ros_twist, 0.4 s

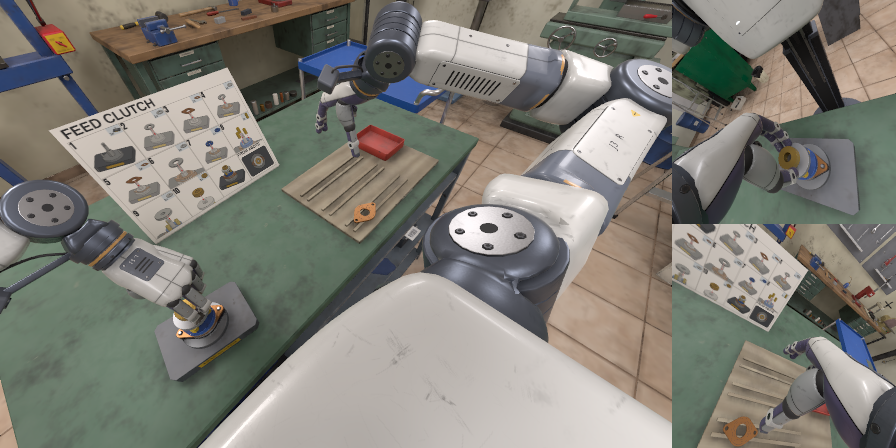R 416 -428 232, 0 0 -100, 98 -19 0, 96, tips 15 -12 123, 23 106 124, 6 106 125, -10 40 66, -21 39 60. L 398 -7 118, 0 0 -100, 92 40 0, 31, tips 15 -22 124, 24 -68 126, 6 -68 126, -10 -40 66, -22 -39 60. Base. Camera 99 -57 549, 41 -47 -78, -75 -66 0

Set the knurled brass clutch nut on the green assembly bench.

right_twist: {linear: {x: 0.000, y: 0.000, z: 0.000}, angular: {x: 0.00, y: 0.00, z: 0.00}}
right_gripper: {position: 0.096}
right_thumb: {thumb_x: 0.000, thumb_y: 0.000, thumb_z: 0.000}
right_index: {index_x: 0.000, index_y: 0.000, index_z: 0.000}
right_middle: {middle_x: 0.000, middle_y: 0.000, middle_z: 0.000}
right_ring: {ring_x: 0.000, ring_y: 0.000, ring_z: 0.000}
right_little: {little_x: 0.000, little_y: 0.000, little_z: 0.000}
left_twist: {linear: {x: 0.001, y: 0.001, z: -0.001}, angular: {x: 0.00, y: 0.01, z: 0.69}}
left_gripper: {position: 0.014}
left_thumb: {thumb_x: 0.002, thumb_y: -0.033, thumb_z: -0.008}
left_index: {index_x: 0.000, index_y: 0.018, index_z: -0.002}
left_middle: {middle_x: -0.002, middle_y: 0.017, middle_z: -0.005}
left_ring: {ring_x: 0.000, ring_y: -0.001, ring_z: -0.012}
left_little: {little_x: 0.002, little_y: -0.002, little_z: -0.009}
cmd_vel: {linear: {x: 0.000, y: 0.000}, angular: {z: 0.000}}
